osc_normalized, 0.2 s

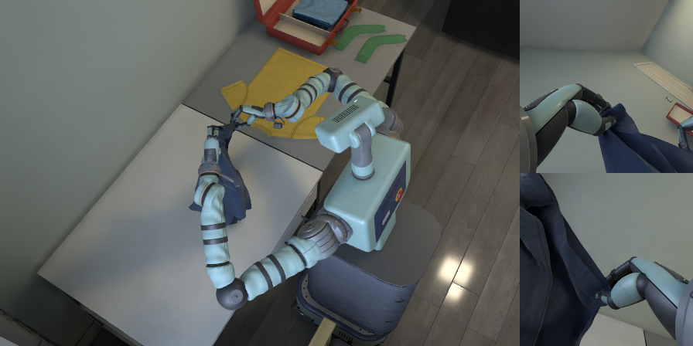R 523 21 485, 40 69 -61, 86 -5 51, 0, tips 14 34 103, 17 46 105, 3 44 104. L 480 166 649, 49 -76 -44, -24 36 -90, 1, tips 14 -37 102, 19 -51 106, 3 -50 105. Base. Camera -186 842 1955, 31 -41 -86, -85 -53 -6

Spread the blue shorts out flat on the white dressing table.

[-0.012, -0.071, 0.127, -0.089, -0.100, -0.026, 1.00, 0.000, 0.000, 0.000, 0.000, 0.000, 0.000, 0.000, 0.000, 0.000, 0.020, 0.040, 0.025, 0.013, 0.012, 0.023, 1.00, 0.000, 0.000, 0.000, 0.000, 0.000, 0.000, 0.000, 0.000, 0.000, 0.000, 0.000, 0.000]
